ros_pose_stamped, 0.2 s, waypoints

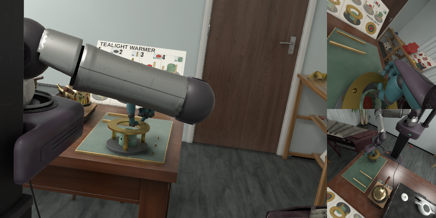R 573 -132 861, 16 -11 -98, 89 -41 19, 11, tips 16 29 107, 17 65 109, 6 45 63, -10 43 56, -22 41 51. Camera -585 -377 1271, 95 14 -28, 18 -98 11
pose: {position: {x: 0.5731, y: -0.1318, z: 0.8608}, orientation: {x: 0.838, y: 0.537, z: 0.037, w: 0.090}}
gripper: {position: 0.0110}
thumb: {thumb_x: 0.0164, thumb_y: 0.0290, thumb_z: 0.1074}
index: {index_x: 0.0172, index_y: 0.0652, index_z: 0.1091}
middle: {middle_x: 0.0064, middle_y: 0.0448, middle_z: 0.0625}
ring: {ring_x: -0.0104, ring_y: 0.0428, ring_z: 0.0560}
little: {little_x: -0.0223, little_y: 0.0415, little_z: 0.0510}

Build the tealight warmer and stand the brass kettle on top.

pose: {position: {x: 0.5726, y: -0.1323, z: 0.8603}, orientation: {x: 0.839, y: 0.535, z: 0.037, w: 0.088}}
gripper: {position: 0.0122}
thumb: {thumb_x: 0.0164, thumb_y: 0.0270, thumb_z: 0.1074}
index: {index_x: 0.0172, index_y: 0.0673, index_z: 0.1091}
middle: {middle_x: 0.0063, middle_y: 0.0448, middle_z: 0.0624}
ring: {ring_x: -0.0107, ring_y: 0.0432, ring_z: 0.0565}
little: {little_x: -0.0220, little_y: 0.0415, little_z: 0.0510}
